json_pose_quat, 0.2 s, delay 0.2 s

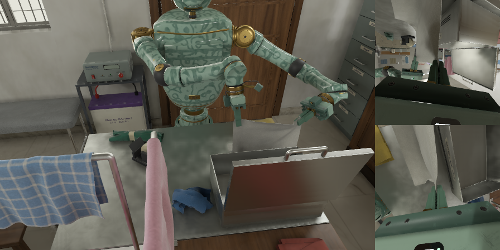R 532 153 185, 22 13 -97, 98 1 22, 2. L 532 388 179, 46 -83 -32, 89 43 19, 2. Base. Camera 1332 -44 769, -81 0 -59, 2 100 -3
{"right": {"position": [0.532, 0.153, 0.185], "rotation": [0.034, 0.694, 0.709, 0.122], "gripper": 0.002}, "left": {"position": [0.532, 0.388, 0.179], "rotation": [0.531, 0.477, 0.656, -0.244], "gripper": 0.002}, "base": [0.000, 0.000, 0.000]}

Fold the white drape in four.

{"right": {"position": [0.567, 0.152, 0.151], "rotation": [0.046, 0.691, 0.708, 0.141], "gripper": 0.003}, "left": {"position": [0.568, 0.387, 0.145], "rotation": [0.526, 0.544, 0.613, -0.227], "gripper": 0.003}, "base": [0.000, 0.000, -0.001]}
